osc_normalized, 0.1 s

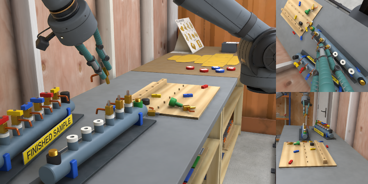R 610 69 228, -6 -62 -78, -99 13 -2, 21. Base. Camera 179 806 397, 39 -88 -27, -92 -40 -2

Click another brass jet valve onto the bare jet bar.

[0.001, 0.050, -0.084, 0.010, -0.073, -0.100, 0.99, 0.000, 0.000, 0.000]
